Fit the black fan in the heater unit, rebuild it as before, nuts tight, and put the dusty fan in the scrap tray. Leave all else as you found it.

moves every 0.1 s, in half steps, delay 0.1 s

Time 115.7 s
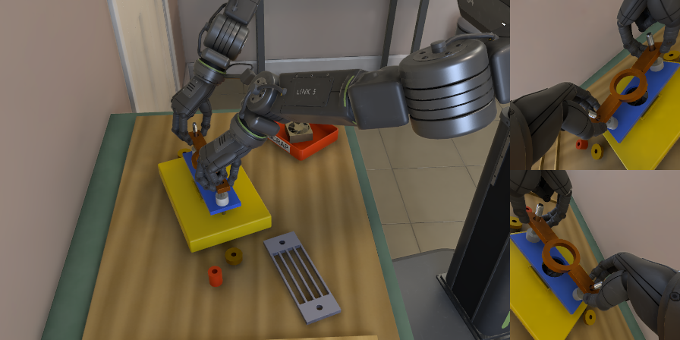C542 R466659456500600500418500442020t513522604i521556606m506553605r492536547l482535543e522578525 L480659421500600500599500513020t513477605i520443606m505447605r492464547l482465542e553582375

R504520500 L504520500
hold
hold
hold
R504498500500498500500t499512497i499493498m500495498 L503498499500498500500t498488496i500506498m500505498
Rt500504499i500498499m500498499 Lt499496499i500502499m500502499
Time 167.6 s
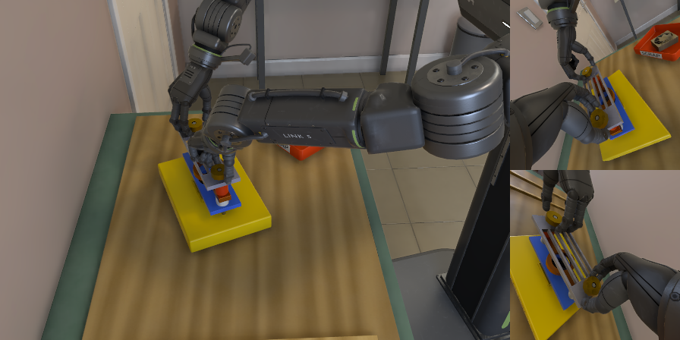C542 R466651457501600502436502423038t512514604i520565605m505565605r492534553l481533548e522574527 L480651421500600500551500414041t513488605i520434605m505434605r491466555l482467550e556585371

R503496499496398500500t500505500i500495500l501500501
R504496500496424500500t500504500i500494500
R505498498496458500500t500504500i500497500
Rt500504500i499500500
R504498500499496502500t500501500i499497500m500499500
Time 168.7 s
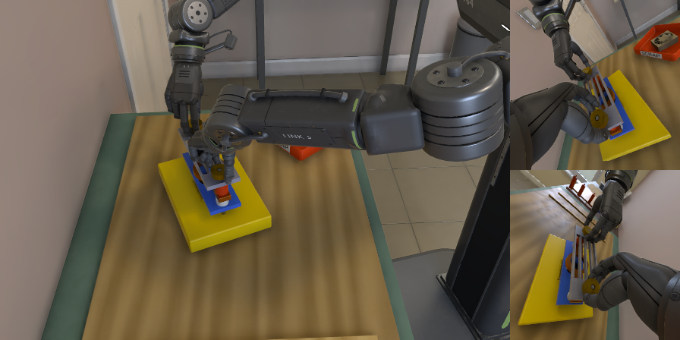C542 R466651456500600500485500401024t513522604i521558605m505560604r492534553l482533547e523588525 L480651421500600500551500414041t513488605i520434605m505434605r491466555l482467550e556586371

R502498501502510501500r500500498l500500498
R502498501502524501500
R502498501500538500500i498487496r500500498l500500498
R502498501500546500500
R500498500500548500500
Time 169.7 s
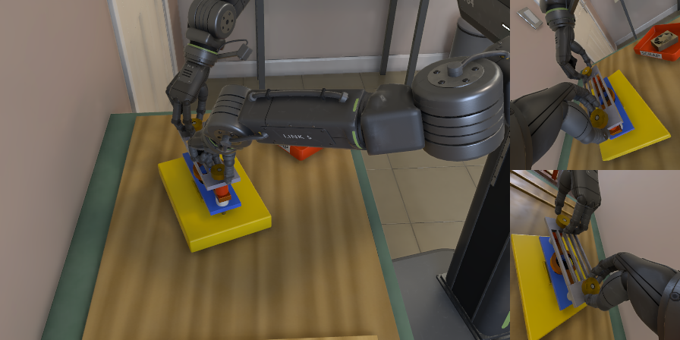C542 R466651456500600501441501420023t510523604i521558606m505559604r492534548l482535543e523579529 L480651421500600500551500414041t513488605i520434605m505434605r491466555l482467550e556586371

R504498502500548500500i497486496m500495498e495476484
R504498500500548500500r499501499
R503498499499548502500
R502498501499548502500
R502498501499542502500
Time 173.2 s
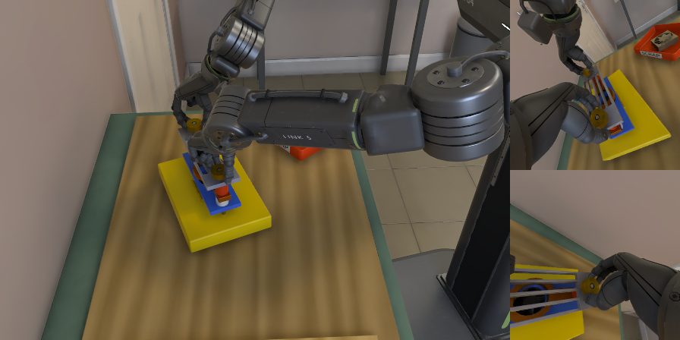C542 R467651456500600500404500528023t512523604i521558606m505558604r491536547l482535543e520578514 L480651421500600500551500414041t513488605i520434605m505434605r491466555l482467550e556586371

R502498501
R502498501500502500500t505511497i498492498m500498499
R502498501500504500500t499500500i500499500m500500501
Rt500499500i500501500m500501500
R501500498t500499500i500502500m500502500
R501500498500480500500t501499500i500502500m500503500
R501498498500444500500t501498500i500503500m500503500
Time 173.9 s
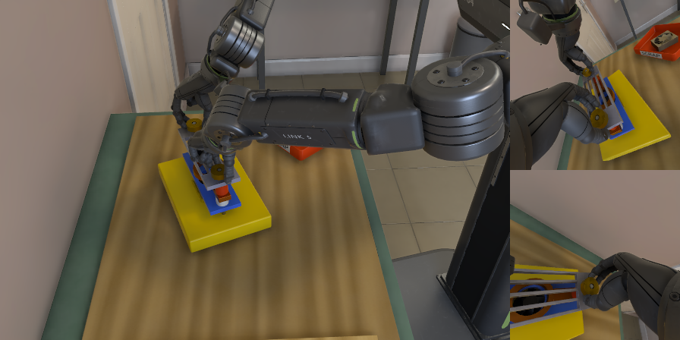C542 R466651456500600500404500529027t511520605i521560606m505559604r491536547l482535543e521578514 L480651421500600500551500414041t513488605i520434605m505434605r491466555l482467550e556586371

R502498501500410500500t501493500i500505500m500506501r500500502l500500501
R504498502499392502500i499504499m500504500r500499503l500498505e505486565
R505498503497384501500t501496500m500502500r500499506l500499504
R505498503498382499500r500499505l500499502
R502496501498386499500l501500501
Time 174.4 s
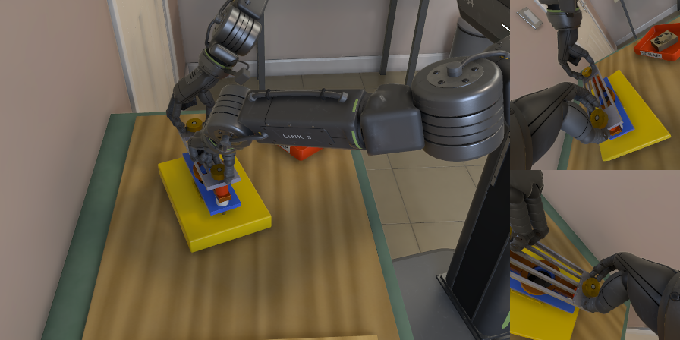C542 R467651456501600501404501471038t512514605i520565605m505565605r491535550l482533547e522576524 L480651421500600500551500414041t513488605i520434605m505434605r491466555l482467550e556586371

R498494499497394501500i500499500l501500501
R496494498496400503500t500503500i500498500m500498500r500499503l501499503
R498496499496398503500t500505500i500495500m500496500
R502496501495398502500t500505500
R504496500495422502500t500505500i500495500m500496500
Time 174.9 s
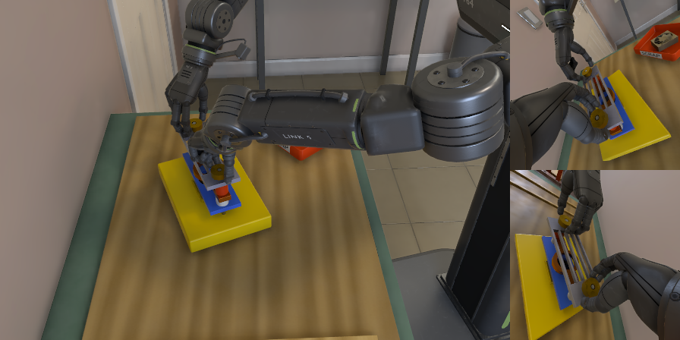C542 R466651456501600502452502412034t513516605i520563605m505563605r491533555l482533549e523581528 L480651421500600500551500414041t513488605i520434605m505434605r491466555l482467550e556586371

R505498498496456500500t500504500i500496500m500496500
Rt500504500i500496500m500496500
Rt499500500i499500500m500501500
Rt500508498i499497499m500498499r500501499
Rt501516495i499493498m500494498r500500497l500500498
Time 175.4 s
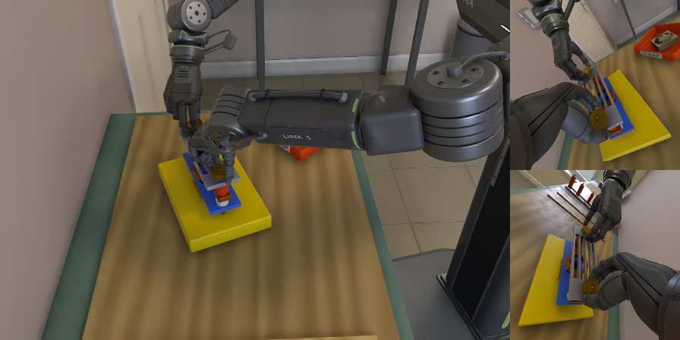C542 R466651456501600500484500401027t513519605i520559605m505559605r491533556l482532550e523587525 L480651421500600500551500414041t513488605i520434605m505434605r491466555l482467550e556586371

Rt502522493i499490497m500491497l501500498
Rt502520494
Rt502520494i499489498m500491497r500500498l501501498
Rr500500498
Rr500500498l500500498
R504498500500502500500r500500498l500500498
R504498500500514500500e497490501
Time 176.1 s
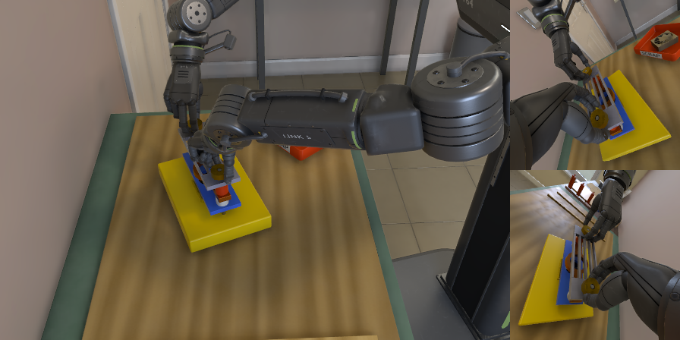C542 R466651456501600500484500401024t513522604i520558605m505558604r492533551l482533546e523587525 L480651421500600500551500414041t513488605i520434605m505434605r491466555l482467550e556586371

R504498500500530500500r500500498l500501498
R503498499500542500500
R502498501500546500500r500501498
R502498501499548502500
R502498501499546502500t507520493l500501499
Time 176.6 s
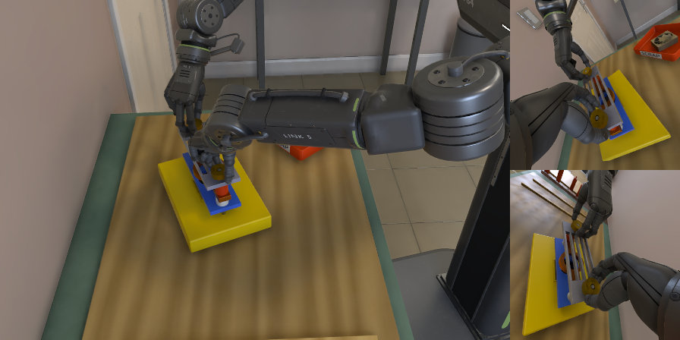C542 R466651456501600500462500408023t509522604i521557605m505558604r492534549l482534544e523584528 L481651421500600500551500414041t513488605i520434605m505434605r491466555l482467550e556586371

R502498501500538500500
R502498501500528500500t510520494r500501499
R502498501500520500500e497476492
R503498499500496500500t512520494i497491497
hold
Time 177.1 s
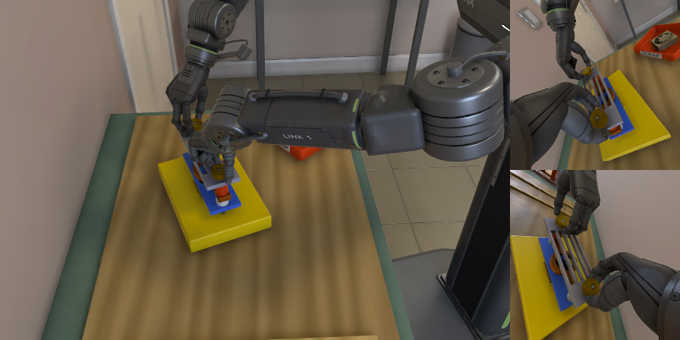C542 R466651456500600499442500418022t507522604i521557605m505558605r492535548l482535543e523577529 L480651421500600500551500414041t513488605i520434605m505434605r491466555l482467550e556586371

Rt514520494r500501499
hold
Rt514521493i498490497
R504498500500506500500t514522493i498489497m499490497e502506501
R504498500500516500500t515523492e499496497
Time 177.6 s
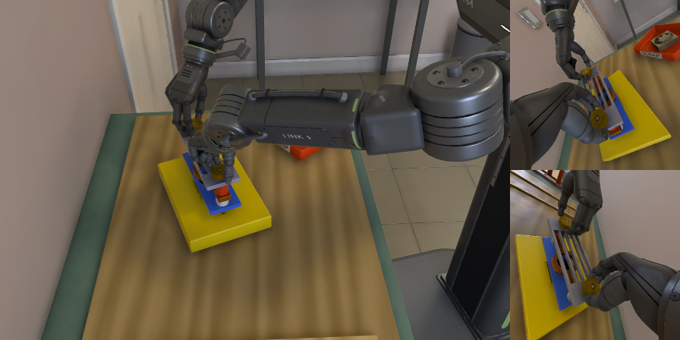C542 R466651456500600500447500415023t508522604i521557605m505558605r492536547l482535543e523578529 L480651421500600500551500414041t513488605i520434605m505434605r491466555l482467550e556586371

R504498500500528500500i497488496
R504496497500538500500t516524491
R504496497500538500500
R503496499499528502500
R503496499
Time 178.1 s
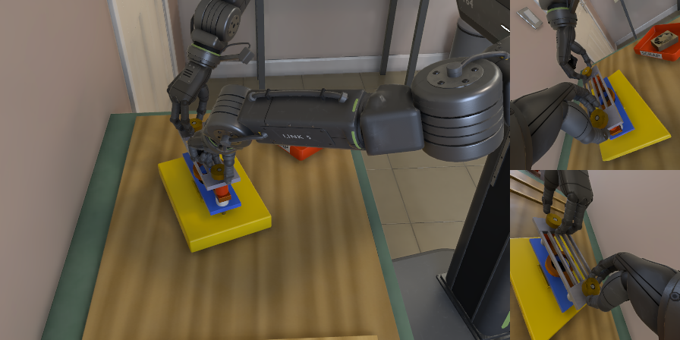C542 R467651456501600499431500427023t511522604i521557605m504559605r492536547l482535543e522575528 L480651421500600500551500414041t513488605i520434605m505434605r491466555l482467550e556586371

Rt510523491m500488495
R499498502500504500500
hold
R504498502500500500500
hold
R502498501
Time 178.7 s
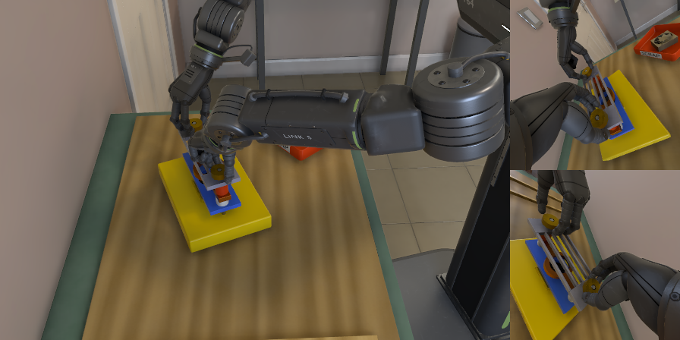C542 R467651456500600499429499430022t515522604i521556605m504559605r492536547l482535543e522574528 L481651421500600500551500414041t513488605i520434605m505434605r491466555l482467550e556586371

R502498501t508522492i497490497
hold
R504498500500500500500
hold
hold
Rt507522492
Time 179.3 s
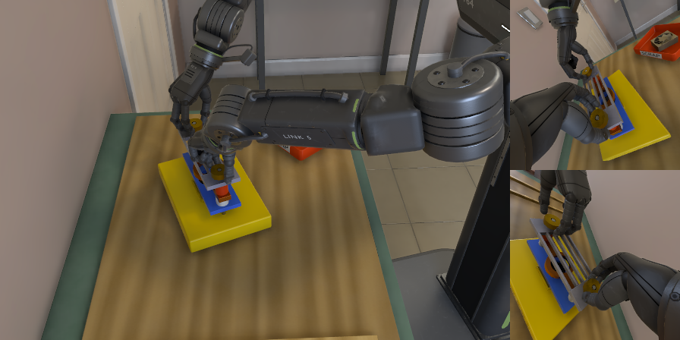C542 R467651456500600499430500429022t515523604i520556605m504559605r492536547l482535543e522574528 L480651421500600500551500414041t513488605i520434605m505434605r491466555l482467550e556586371

R502498501t504515496i499493498m500492497
R501498503500504500500t501503500i500498500m500498500
R499496502t500499500i500501500m500501500
Rt501499500i499502500m500501500
R500492500t501498500i499502500m500502500 L502492501
R502476501500502500500t501498500i499502500m500502500 L502476501
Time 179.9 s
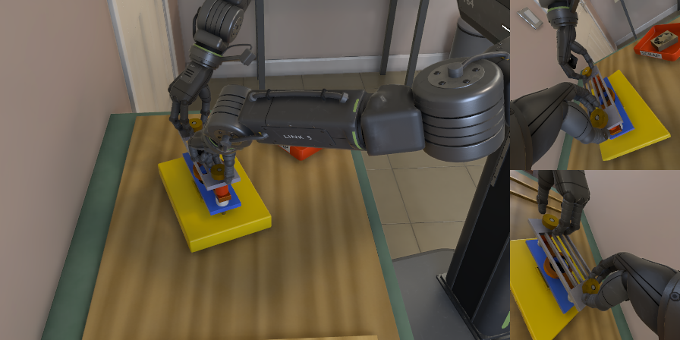C542 R467651456500600499429500430027t515520605i520559605m504561605r492536547l482535543e522574528 L480651421500600500551500414041t513488605i520434605m505434605r491466555l482467550e556586371

R504454504t500492500i500507500m500507500r500500501l500500501 L505452498
R512428513t498490500i500509500m501506500r500497503l501498502 L514428489
R519414529t498493500i500506500m501503500r500498505l500498504 L529416477
R534422557t498497500r500499503l500499503e524452568 L552422454e541452436
R546440583t499500500r500500502l500500502 L572440436e560460420
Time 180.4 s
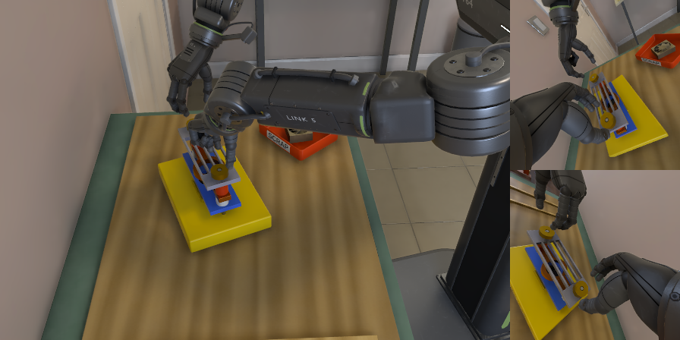C542 R468639459500600499428499430044t514511605i520567605m505567605r492534551l482533546e524568532 L483639419499600500551500414041t513488605i520434605m505434605r491466555l482467550e557580367

R554458598r500500502l500500501 L583458423e573468416
R554470598l500500501 L582470425e576480424
R544480582l500500501 L570480436e565488441
R532488561r500500502l501500501 L552488454e546492461
R521496535l501500501 L529496472
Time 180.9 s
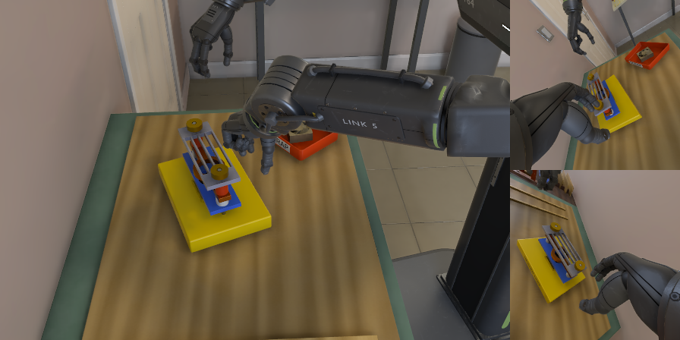C542 R478631477500600499428499430043t513511605i520567605m505567605r492534553l482533548e533562552 L498631404499600500551500414041t513488605i520434605m505434605r491466555l482467550e571573350

Rr500500502l500500501
Rl500500502
hold
hold
hold
hold
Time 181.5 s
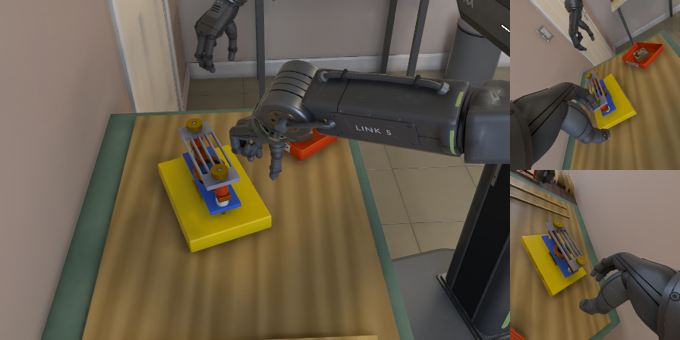C542 R479631480500600499428500430043t513511605i520567605m505567605r492534555l482533550e536562556 L500631402500600500551500414041t513488605i520434605m505434605r491466555l482467550e575573347

hold
hold
hold
R503498499
hold
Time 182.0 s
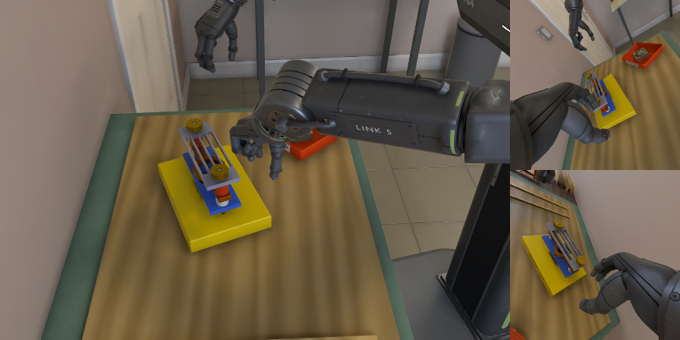C542 R480631480500600499428500430043t513511605i520567605m505567605r492534555l482533550e536562556 L500631402500600500551500414041t513488605i520434605m505434605r491466555l482467550e575573347

R503498499
hold
hold
hold
hold
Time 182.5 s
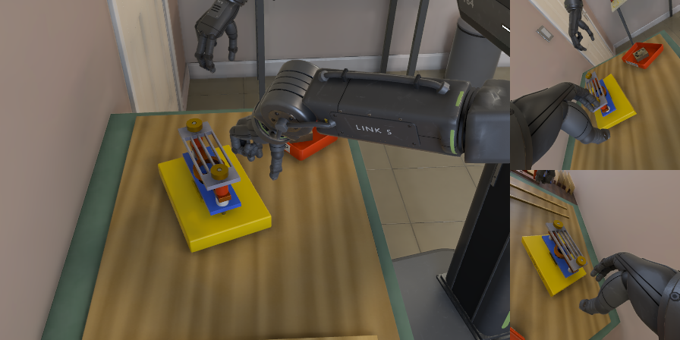C542 R480631480500600499428500430043t513511605i520567605m505567605r492534555l482533550e536562556 L500631402500600500551500414041t513488605i520434605m505434605r491466555l482467550e575573347

done
